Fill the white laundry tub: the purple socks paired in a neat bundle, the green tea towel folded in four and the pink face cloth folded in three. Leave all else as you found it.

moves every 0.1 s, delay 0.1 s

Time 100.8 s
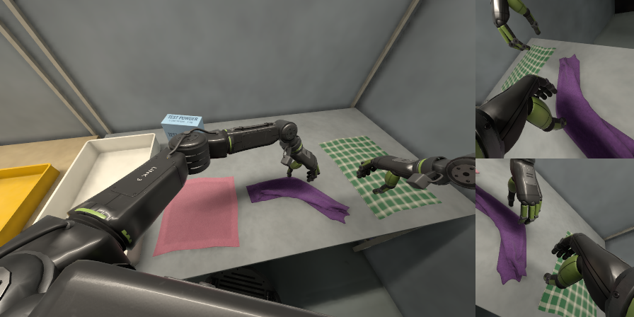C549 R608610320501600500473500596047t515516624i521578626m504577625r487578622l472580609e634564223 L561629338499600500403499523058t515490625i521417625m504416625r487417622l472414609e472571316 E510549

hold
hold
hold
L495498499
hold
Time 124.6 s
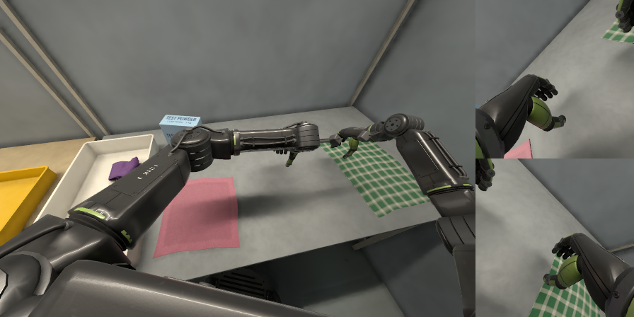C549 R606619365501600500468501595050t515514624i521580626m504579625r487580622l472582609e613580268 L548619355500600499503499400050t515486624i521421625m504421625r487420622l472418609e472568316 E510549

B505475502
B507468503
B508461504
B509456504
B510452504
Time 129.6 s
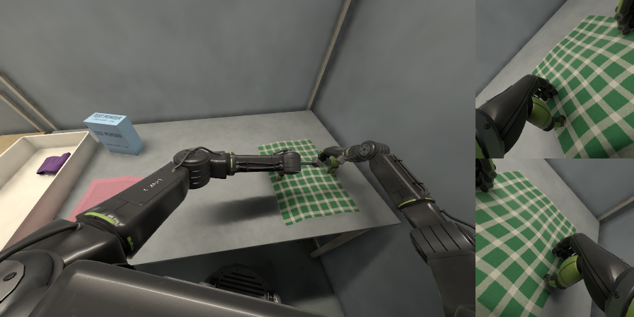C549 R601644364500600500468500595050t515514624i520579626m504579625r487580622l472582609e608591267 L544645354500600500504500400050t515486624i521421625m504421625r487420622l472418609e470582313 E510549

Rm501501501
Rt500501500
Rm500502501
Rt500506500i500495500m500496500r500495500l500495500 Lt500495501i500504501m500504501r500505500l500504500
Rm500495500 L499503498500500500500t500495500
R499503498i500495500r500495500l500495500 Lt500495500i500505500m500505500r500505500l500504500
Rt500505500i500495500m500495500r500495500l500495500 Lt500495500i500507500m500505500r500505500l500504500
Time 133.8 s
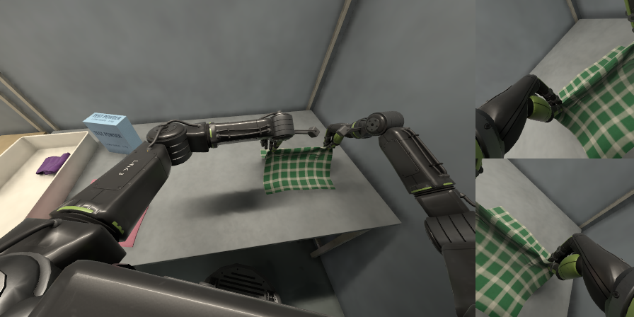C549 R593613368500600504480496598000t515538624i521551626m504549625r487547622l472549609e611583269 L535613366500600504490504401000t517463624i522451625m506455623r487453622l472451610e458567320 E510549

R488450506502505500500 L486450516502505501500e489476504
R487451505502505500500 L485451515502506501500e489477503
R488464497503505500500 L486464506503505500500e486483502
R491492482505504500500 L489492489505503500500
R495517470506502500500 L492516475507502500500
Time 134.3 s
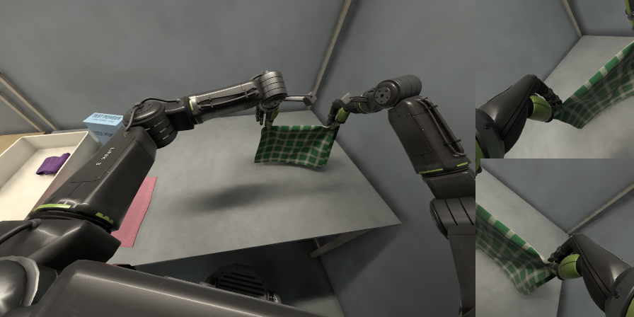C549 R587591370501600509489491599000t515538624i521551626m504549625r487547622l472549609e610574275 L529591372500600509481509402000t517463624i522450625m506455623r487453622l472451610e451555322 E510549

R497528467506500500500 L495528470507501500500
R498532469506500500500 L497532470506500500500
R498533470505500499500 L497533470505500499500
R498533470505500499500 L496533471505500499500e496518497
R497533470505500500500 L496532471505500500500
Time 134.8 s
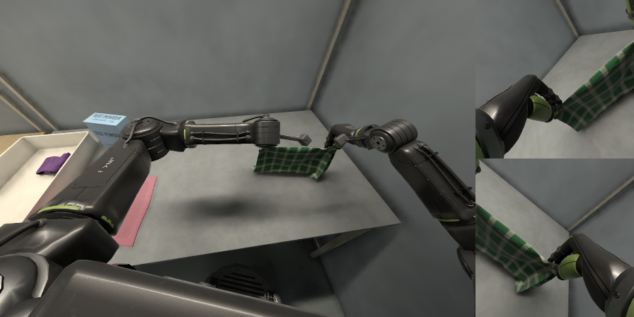C549 R585606354501598520491480598000t515538624i521551626m504549625r487547622l472549609e618584256 L527607357501598521480521404000t517463624i522450625m506455623r487453622l472451610e444565321 E510549

R498533469505500500500 L497531470505500500500
R498532469505500499500 L497530469504500500500
R497530469505499499500 L497529470504500500500
R497527470504499500500 L497527471504500500500
R497525471503500500500 L498525471504500500500e507517494
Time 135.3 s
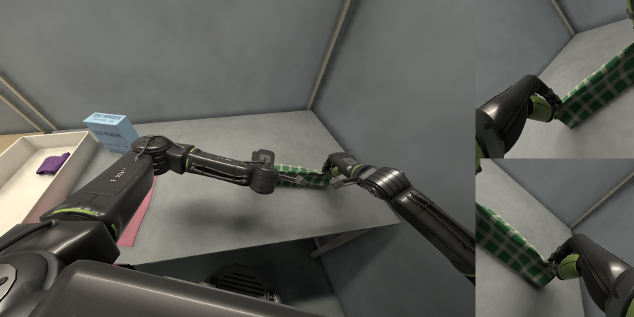C549 R584623338502595530490470595000t515538624i521551626m504549625r487547622l472549609e623589235 L526624341501595530480529407000t517463624i522450626m506455623r487453622l472451610e444576319 E510549

R497524471503500500500 L498524472504500500500e509516493
R497524471504500499500 L498524472503500500500e509518492
R497524472504500499500 L497524472503500500500e509520491
R497522475503500500500 L498521474503500500500e509518491
R497517479503500500500 L498517479503500500500e508514492
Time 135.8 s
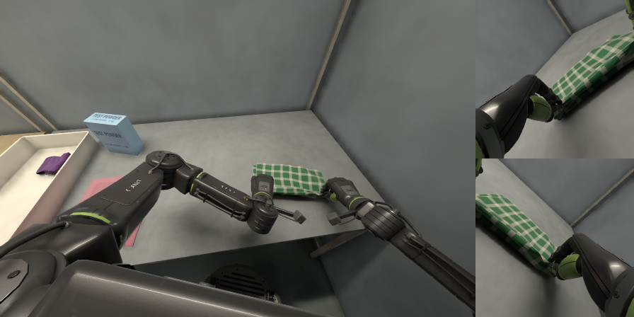C549 R583637323502593536490464593000t515538624i521551626m504549625r487547622l472549609e623590219 L525637326501593536480536409000t517463624i522450626m506455623r487453622l472451610e448586315 E510549

R498511486 L498511486
L498505494
R499500499 L499501499
hold
hold
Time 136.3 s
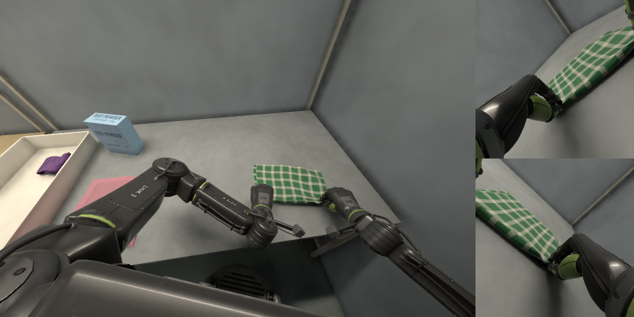C549 R583641319502592538490462592000t515538624i521551626m504549625r487547622l472549609e622592212 L525642322501592539480538410000t517463624i522450626m506455623r487453622l472451610e450591312 E510549

hold
Rt506539478i497478489m501492495r500503501l499503501 Lt503461479i496522489m499506497r500496500l499497501
Rt502514493i499500498m500510500r499516502l497516503 Lt500485494i499500499m499489502r499484502l496486503
Rt500482501i500526501m499527502r499532502l500527502 Lt498517500i500474501m500471503r498467501l498471502
Rt500468500i500531500m499531501r500535499l501533499 Lt498531501i499468501m498461503r499469500l500469500
Rt500462501i499528499m499524500r501523498 Lt498537501i498471499m498469500r501480498l502477498
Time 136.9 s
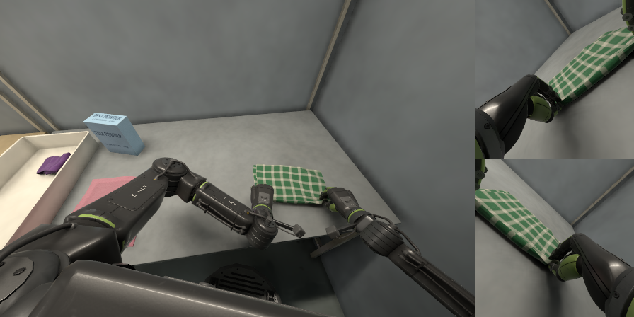C549 R583641319502592538490462592014t515535624i521563626m504565626r486569624l470569612e622592212 L525642322501592538480538410013t516465623i522438627m506437626r486431624l469431613e450591312 E510549

Rt500479500i499517499m500516499r501512498l502514497 Lt499521500i499482498r502489498l502490498
Rt500490499i500507499m500508499r501504499l501506498 Lt500511499i500493498r501494499l502494498
Rt501493500m500504500l501503499 Lt500508499m500499500l502496498
Rt500492500 Lr500498500l501496499
Rt500492500 Lt499508499
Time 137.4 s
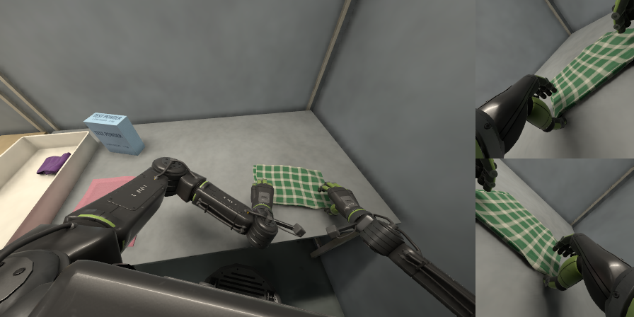C549 R583641319502592538490462592061t515511624i521586625m504587625r488587622l472588609e622591213 L525641322501592538480538410061t515490624i521414625m504414625r487414622l473413609e451591312 E510549

Rt500492500 Lt499508500
Rt500492500
Rt500491500 Lt500508500
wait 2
Rt499492499 Lt500507500
R499502497499500500500t499492499 L499502497499500500500
R499502495496499500500t499492499 L499502494496500500500
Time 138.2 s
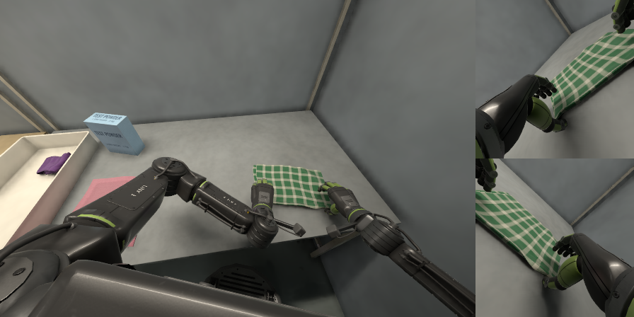C549 R583641319502592538490462592064t515508624i521586625m504587626r488587622l473589609e622591213 L525641322502592538480538410064t515493624i521414625m504414625r487413622l472411609e451591312 E510549

R499501492492499500500 L498501491492501500500t500507500
R499501489489500500500t500493500 L498501489489501501500
R498500487487500501500 L498500488487500501500
R499499487486500501500t501498500 L498499488486500500500t501501500
R499497488486499500500t500504500 L498497488487502500500t501495500e495497502
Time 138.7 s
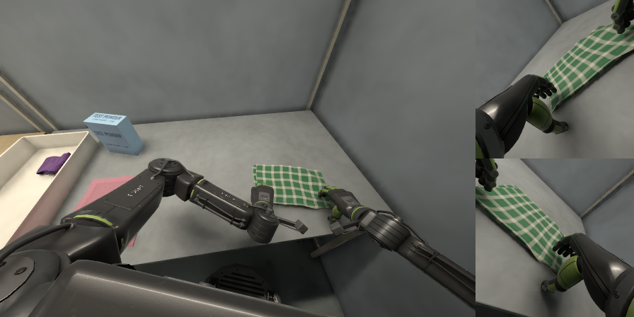C549 R583641313501598520490480597071t515500624i521586625m504587626r488587622l473589609e626585216 L525642317501598520479520404070t514499624i521414625m504414625r487413622l472411609e448591312 E510549

R498495488487498500500t500506500 L498496488487503501500t500494500e495495503
R498491489489496500500t500506500 L499492490489506501500
R499485492492493500500 L499486492493511500500t500497500
R499481495496490500500 L499481495496515500500
R498478497499488500500 L498478497499517500500
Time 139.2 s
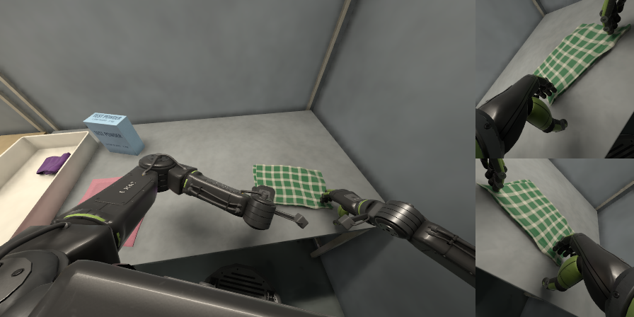C549 R583637308500600500482500598065t515507624i521586625m504587626r488587622l473589609e629578220 L524638311500600501467501406064t515493624i521414625m504414625r487413622l472411609e444588314 E510549

R498478500500487500500 L499477498500518500500
R497478502500486500500 L501479499500518500500e489479508
R495481506500486500500 L504481500500518500500e491480507
R493484510500485500500 L506484501500518500500e493481506
R490488515500483500500 L509488502500518500500
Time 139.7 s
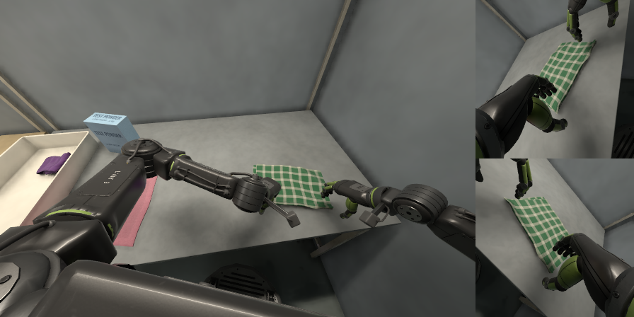C549 R581626309500600500457500590065t515507624i521586625m504587626r488587622l473589609e631571222 L526627311500600500437500422064t515493624i521414625m504414625r487413622l472411609e438578318 E510549

R487492521500482500500 L512492504500518500500
R485495525500482500500 L515494505500517499500
R484497526500482500500 L516497505500515499500
R484498527500482500500 L516498505500515500500
R484499527500482500500 L516499504500515500500
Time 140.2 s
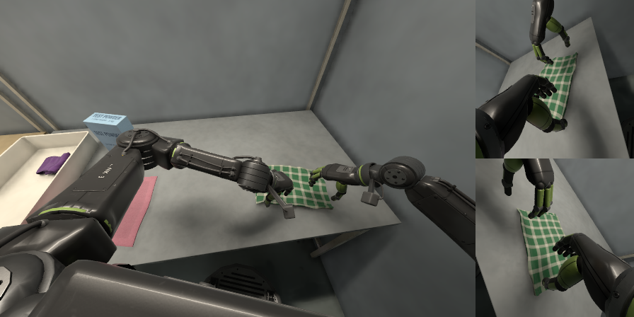C549 R574623322500600500429500571065t515507624i521586625m504587626r488587622l473589609e626582237 L534624313500600500416500446064t515493624i521414625m504414625r487413622l472411609e438571320 E510549

R483498527500482500500 L516499505500515500500
R483498526501481500500 L516499505500515500500
R484498526501482500500 L516498505501515499500
R484498527500482500500 L516498505501515499500e513492502
R484498528500482499500 L516498504500515500500e515491502
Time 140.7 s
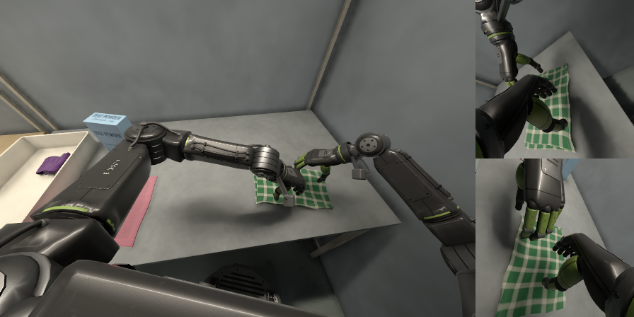C549 R566623337500600500409500542065t515507624i521586625m504587626r488587622l473589609e616587258 L543624316499600500404500473064t515493624i521414625m504414625r487413622l472411609e444568321 E510549

R483499528501482499500 L516498505500515500500e516493501
R484501527501482500500 L516501505500515499500e516497500
R484503525500483500500 L516504505500515499500e517501499
R487508520500487500500 L512508504501512499500e515506498
R492512512501492500500 L507512502501507499500e510511497
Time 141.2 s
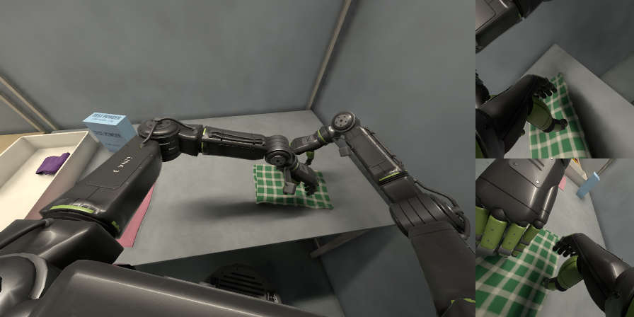C549 R557624352500600499400500510065t515507624i521586625m504587626r488587622l473589609e600584279 L553625319500600500400500501064t515493624i521414625m504414625r487413622l472411609e453564321 E510549

R496511504 L502511500500503500500
R498505500 L500505498
hold
hold
hold
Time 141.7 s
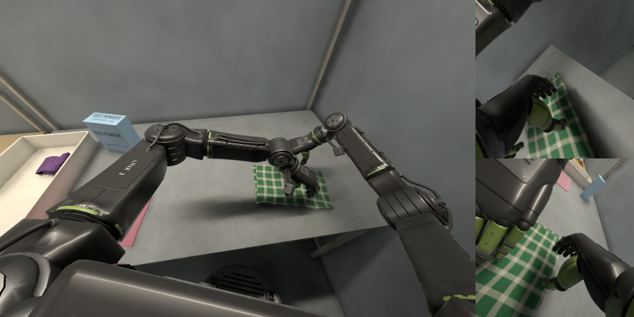C549 R556628354500600500400500505065t515507624i521586625m504587626r488587622l473589609e594584283 L554629319500600500400500505064t515493624i521414625m504414625r487413622l472411609e456568320 E510549

R499504500 L498504502
R499513502 L499513506
R499519502 L499520507
R499520502500499499500 L499520506
R499518501 L498518505
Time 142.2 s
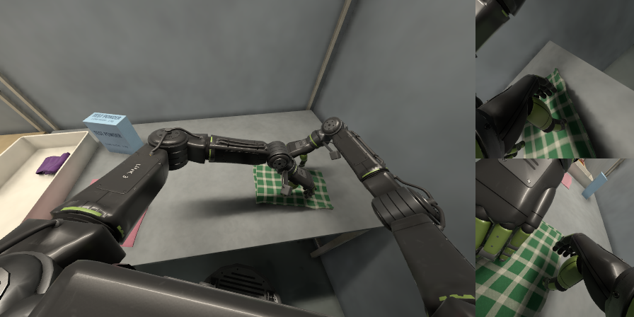C549 R556635355500600500400500505065t515507624i521586625m504587626r488587622l473589609e592585284 L554635322499600500400499505064t515493624i521414625m504414625r487413622l472411609e456571319 E510549

R498516500 L498517503501499499500
R499514500 L499515501
R499512499 L499512500
R499510499 L499510499
R499506499 L499506499
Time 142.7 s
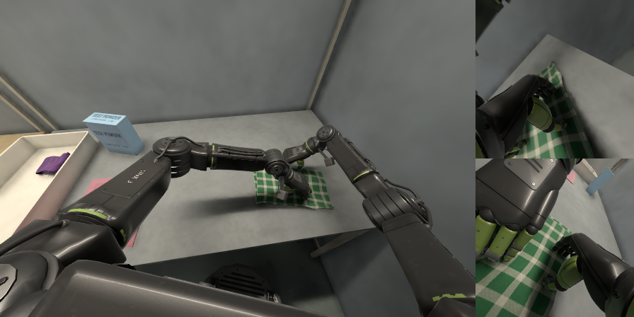C549 R556643356501600500400501504065t515507624i521586625m504586625r488587622l473589609e589588285 L554644324500600500400500504064t515493624i521414625m504414625r487413622l472411609e457577317 E510549

R500505499 L499504499
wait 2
Li500500501m501499501
Rm500502501 Lt500498501
Rt500501501
Ri499501501 Lm500498501
Rt500506500i500494500m499496501r500495500l500494500 L498505499499500501500t500495500i500504500m500505500r500505500l500503500
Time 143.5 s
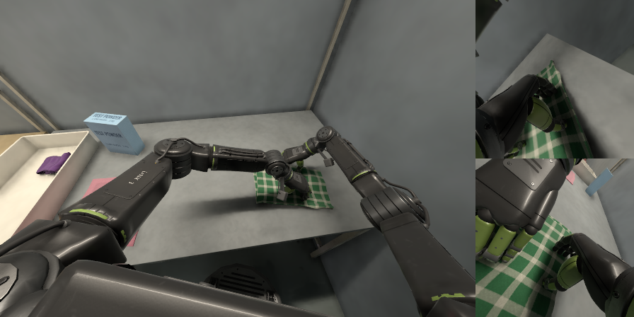C549 R556644357500600500400500504064t515507624i521586625m504585625r488587622l473589609e588588286 L555645324500600501400500504064t515494624i521414626m504414625r487413622l472411609e458578318 E510549

R501504498500500500500t500504500i500495500 L499504499t500496500
Ri500496500m500495501r500495500l500495500 Lr500505500l500503500
R501504499499501500500t500505500i500495500m500495500r500495500l500495500 L498504499500500501500t500496500i500504500m500505500r500505500l500504500
Ri500495500m500495500r500495500l500494500 Li500505500m500505500r500505500l500504500
R501504498i500495500m500495500r500495500 Lt500495500m500505500r500505500l500504500
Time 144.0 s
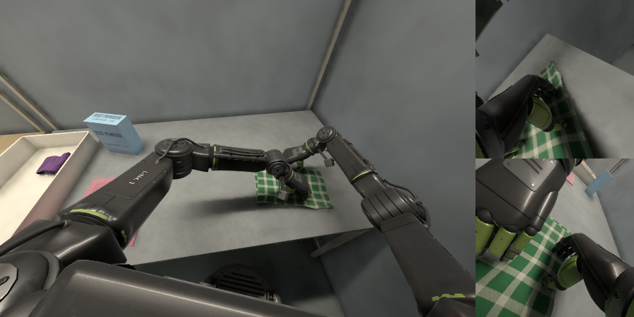C549 R556644357499600501400499504058t515509624i521581626m504582625r488581622l473582609e588588286 L555644324500600500400500504060t515492625i521417626m504418625r487419622l473415610e458577318 E510549

R500503498t500505500i500495500m500495500r500495500l500495500 Lt501495500i500505500m500505500r500505500l500503500
Rt500505500i500495500m500496500r500495500l500495500 Li500505500m500505500r500505500l500503500
Rt500506500i500495500m500496500r500495500l500495500 Lt501495500i500505500m500505500r500505500l500504500
Rt500501500i500495500m500496500r500495500l500495500 Lt501495500i500505500m500505500r500505500
R500504498i500495500m500496501r500495500l500495500 Lt500495500i500506500m500505500r500505500l500504500
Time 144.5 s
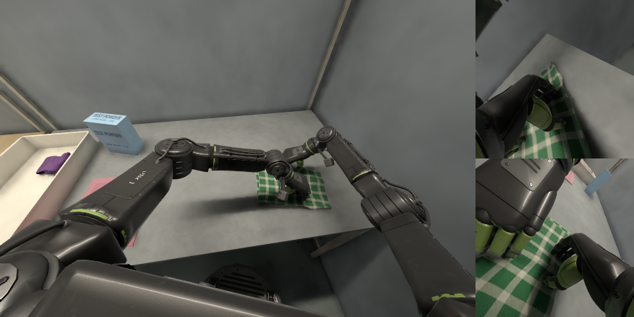C549 R556644357499600500400499505049t515511624i521575626m504575625r488573622l473573609e588588286 L555644324500600501400500504051t515489624i521421626m504425625r487427622l473421610e458577317 E510549

Ri500494500m500496501r500495500l500495500 Lt500495500i500506500m500505500r500505500l500504500
R501504498i500494500m500496500r500495500l500495500 Lt500494500i500506500m500505500r500505500
Ri500494500m500495500r500495500l500495500 Lt501494500i500506500m500505500r500505500l500504500
Ri500494500m500495500r500495500l500495500 L497504500t501494500i500506500m500505500r500505500l500504500
Ri500493499m500495500r500495500l500495500 Lt501494500i500507500m500505500r500505500l500504500
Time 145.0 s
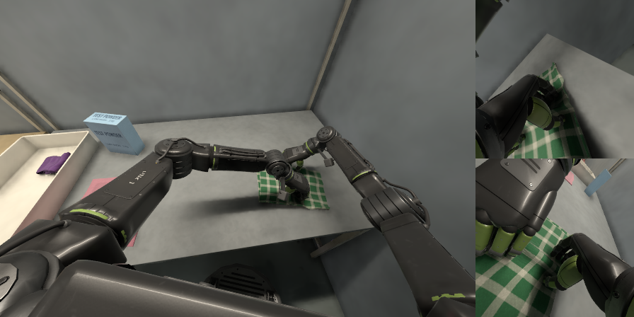C549 R556644357499600500400499505044t515511624i521569626m504569625r488565622l472565609e588588286 L555644324500600501400500504039t514483624i521427626m504431625r487435622l472427610e458577317 E510549

Ri500493499m500495500r500495500l500495500 Lt500494500i500507500m500505500r500505500l500505500
Ri500494500m500495500r500495500l500495500 Lt500494500i500507500m500506500r500505500l500505500
Ri500495500m500496500r500495500l500495500 Lt500494500i500507500m500506500r500505500l500506500
Ri500495500m500496500r500494500l500495500 Lt500494500i500508500m500506500r500505500l500506500
Ri500494500m500496500r500494500l500495500 Lt500494499i500508499m500506499r500505500l500506500
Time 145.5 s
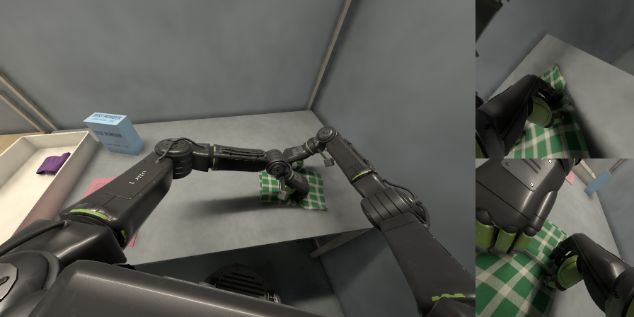C549 R556644357499600500400499505036t515511624i521561626m504562625r488558622l472558609e588588286 L555644324500600500400500504024t515476625i521435626m504438626r487442622l472434610e458577318 E510549

Ri500494500m500496500r500494500l500495500 Lt500493499i500508499m500506499r500506500l500506500
Ri500494500m500496501r500494500l501495500 Lt500494500i500508500m500506500r500506500l500506500
Ri500493499m500496500r500495500l501496500 Li500506500m500505500r500506500l500506500
Ri500493499m500495500 Lt500495500i500507499m500505500l500506500
Ri500494499m500495500 Lt500494500i500508498m500506500l500506500
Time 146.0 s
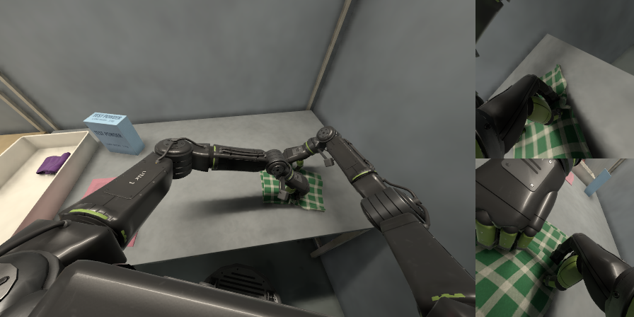C549 R556644357499600500400499505028t516511624i521553626m504555625r488549622l472550609e588588286 L555644324500600500400500504007t515468625i521446626m504446626r487450622l472444610e458577317 E510549

Ri500495499 Lt501493500m500506500l501505499
Rm500496501 L497505499t501496499i500502499m500502499
Rm500496500 Lt503477492i498512495m501507496
Rt500519498i499495498m500499499 Lt505461482i497520490m501512494l500501500
Rt502537492i498486494m500496497 Lt508451473i497526486m502515492
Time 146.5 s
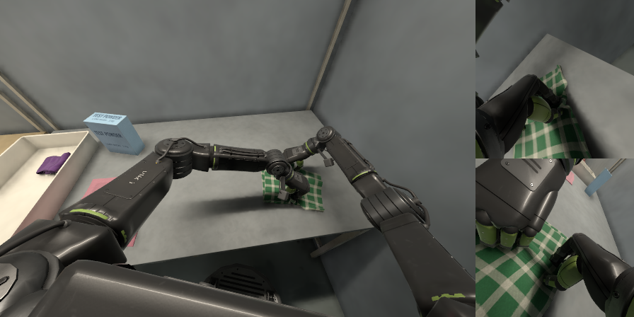C549 R556644357499600500400499505021t516512624i521547625m504548625r488547622l473549609e588588286 L555644324500600501400500504002t514467625i521451625m504449626r487452622l473451609e459577318 E510549

Rt504551483i497479489m501492495
Rt505545480i497480488m501489495
Rt505542480m501489495
R501498498t505542480 L497499499t508454473i497527485
R501491498t505542479m501488494 L496492499
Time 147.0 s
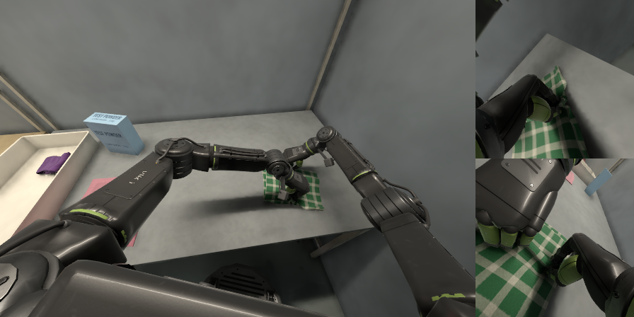C549 R556644357499600500400499505002t516529623i521545624m505546624r488547622l473549609e588588286 L555644324500600501400500505000t513465625i521450625m502450626r487452622l473451609e459577318 E510549

R500480499t505542479 L497479499m504515492
R499468499t505542478 L498468498
R499469498t505543478 L497470497
R499477497 L497477497
R498486499 L498487498t508454473
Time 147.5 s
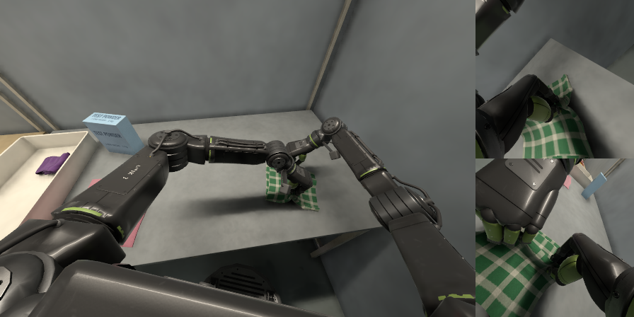C549 R556633356500600500400500505001t516530623i521546624m503546625r488547622l473549609e592585284 L554634323499600501400499504000t514464625i521450626m502450626r487452622l473451609e456572319 E510549

hold
hold
L499499499
hold
R499497498 L499497498
